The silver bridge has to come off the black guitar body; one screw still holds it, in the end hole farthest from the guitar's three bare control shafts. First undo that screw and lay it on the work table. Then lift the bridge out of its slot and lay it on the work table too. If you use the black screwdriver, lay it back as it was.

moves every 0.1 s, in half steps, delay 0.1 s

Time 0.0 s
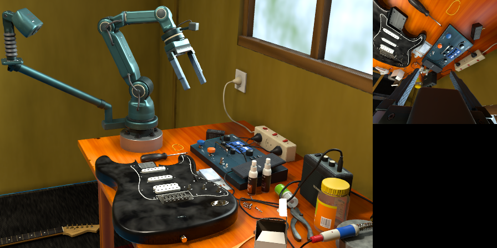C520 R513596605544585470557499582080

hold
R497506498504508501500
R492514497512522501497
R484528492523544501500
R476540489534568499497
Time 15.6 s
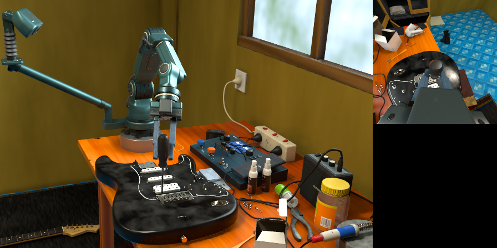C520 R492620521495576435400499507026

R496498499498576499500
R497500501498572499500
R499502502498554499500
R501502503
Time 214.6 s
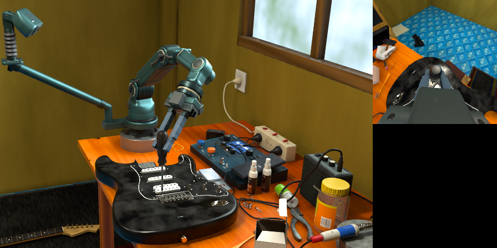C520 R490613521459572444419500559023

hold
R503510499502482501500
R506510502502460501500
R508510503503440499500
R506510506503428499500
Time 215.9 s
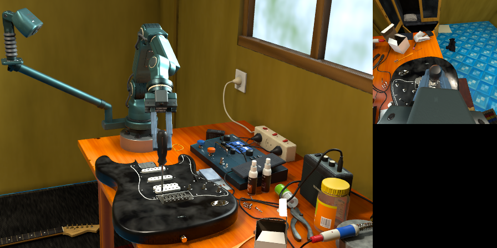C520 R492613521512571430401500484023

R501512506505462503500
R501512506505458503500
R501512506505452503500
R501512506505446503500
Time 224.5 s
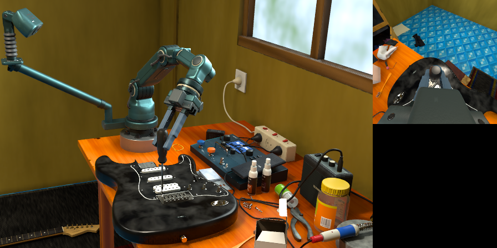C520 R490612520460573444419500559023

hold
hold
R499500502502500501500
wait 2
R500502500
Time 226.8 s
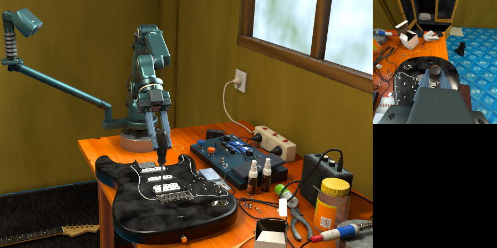C520 R492613521527571435407501462023

R504510505504426505500
R504510505504424505500
R503510507502426504500
R502508504502444504500
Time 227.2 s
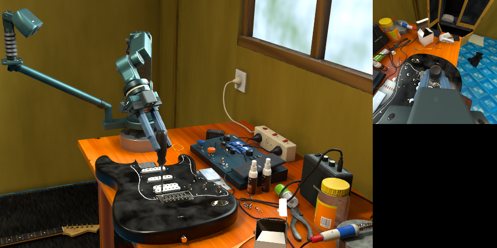C520 R493613521549572450428501431023

R504504501502476504500
R505498496502514504500
R503492495501546503500
R501490496501564503500
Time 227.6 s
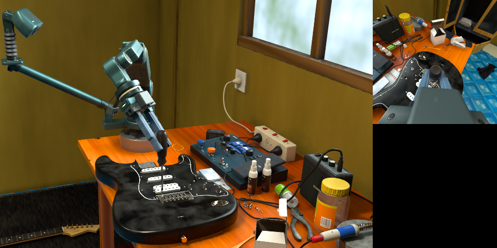C520 R493613521554573458438500421023

R497490498500570500500
R494494498500566500500
R494496498498558499500
R496498499498550499500
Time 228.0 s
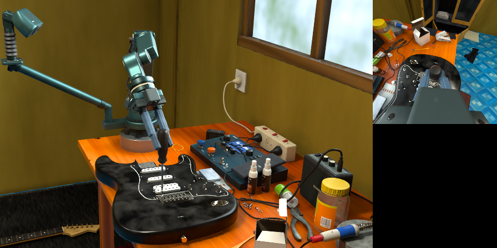C520 R493612520532574440412500453023

R498498499498544499500
R498498499500540500500
R498498499500540500500
R498500499500540500500
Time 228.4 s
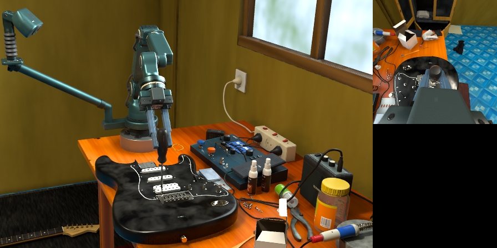C520 R492612520516573434403499476023

R497500501498542499500
R497500501498546499500
R496500499498554499500
R494498498498564499500
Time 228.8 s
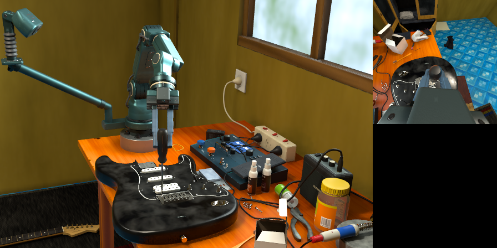C520 R492612520500573432400499500023

R493498500498574499500
R492498502498576499500
R494498501498572499500
R496500502498562499500
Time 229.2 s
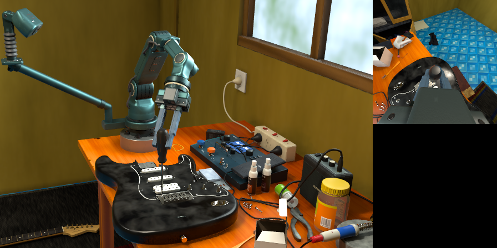C520 R491612520473573437408500539023

R498502503500540500500
hold
hold
hold
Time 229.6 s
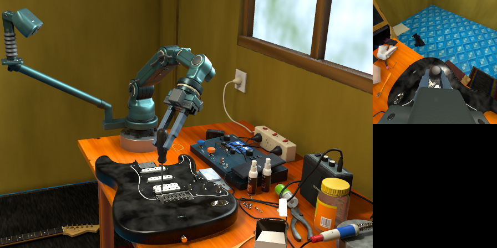C520 R490612520460573445419500559023

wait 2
R500502500
R500510500
R500516500500498500500
R503514502500482500500
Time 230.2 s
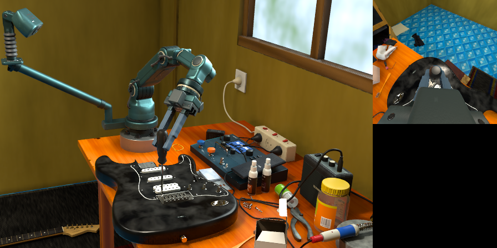C520 R490613520460573445419500559023

R505510503500462500500
R507510504500442500500
R507510504503426499500
R506510506504422498500
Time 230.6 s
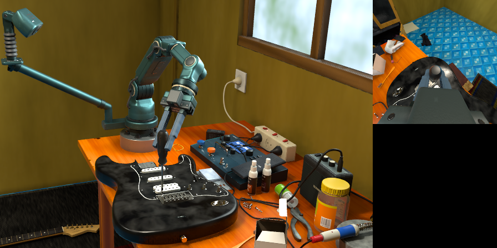C520 R491613521475572435406500535023

R506512506506422499500
R503512507506432499500
R503512507506442499500
R501512506504450501500
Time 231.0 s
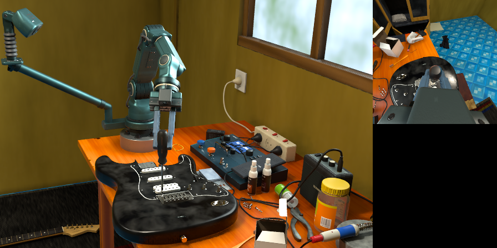C520 R492613521500572430400500500023

R501512506506454502500
R501512506505456503500
R501512506505456503500
R501512506505452503500
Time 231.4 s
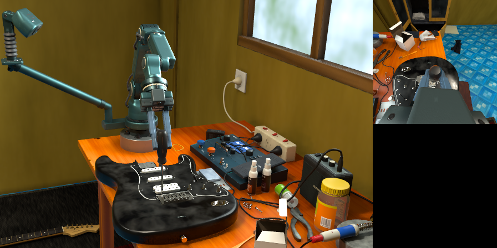C520 R492613521520572433404500472023

R501512506507446504500
R502512504507436504500
R504510505504426505500
R503510507502422504500
